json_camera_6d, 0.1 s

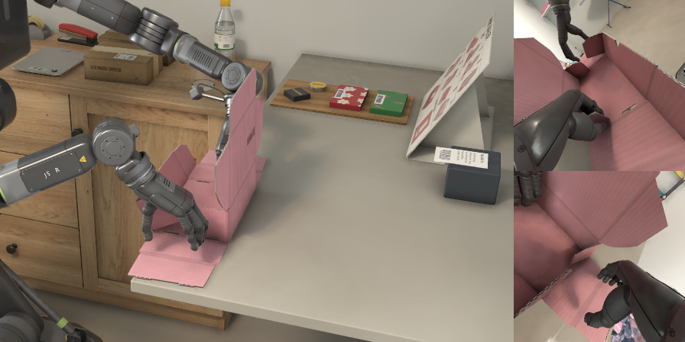R -157 121 1488, -7 88 47, 100 6 3, 71, tips 15 4 124, 21 90 125, 4 89 125, -13 90 122, -28 92 108. L -58 20 1753, 5 90 43, 20 -43 88, 0, tips 16 -41 124, 21 -54 124, 4 -53 125, -13 -52 121, -24 -50 109. Base. Camera 1680, 4 -89 -46
{"right": {"position": [-0.157, 0.121, 1.488], "rotation": [0.001, -0.467, 0.884, 0.998, 0.062, 0.032], "gripper": 0.071, "thumb": [0.015, 0.004, 0.124], "index": [0.021, 0.090, 0.125], "middle": [0.004, 0.089, 0.125], "ring": [-0.013, 0.090, 0.122], "little": [-0.028, 0.092, 0.108]}, "left": {"position": [-0.058, 0.020, 1.753], "rotation": [-0.978, -0.045, 0.204, 0.204, -0.426, 0.881], "gripper": 0.000, "thumb": [0.016, -0.041, 0.124], "index": [0.021, -0.054, 0.124], "middle": [0.004, -0.053, 0.125], "ring": [-0.013, -0.052, 0.121], "little": [-0.024, -0.050, 0.109]}, "base": [0.000, 0.000, 0.000]}

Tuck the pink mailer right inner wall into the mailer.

{"right": {"position": [-0.117, 0.134, 1.456], "rotation": [0.161, -0.451, 0.878, 0.981, 0.167, -0.094], "gripper": 0.071, "thumb": [0.015, 0.004, 0.124], "index": [0.021, 0.089, 0.125], "middle": [0.004, 0.090, 0.125], "ring": [-0.013, 0.090, 0.122], "little": [-0.028, 0.092, 0.109]}, "left": {"position": [-0.059, 0.037, 1.765], "rotation": [-0.979, -0.065, 0.192, 0.201, -0.437, 0.877], "gripper": 0.000, "thumb": [0.017, -0.057, 0.118], "index": [0.020, -0.046, 0.122], "middle": [0.005, -0.046, 0.123], "ring": [-0.013, -0.051, 0.120], "little": [-0.028, -0.050, 0.109]}, "base": [0.000, 0.000, 0.000]}
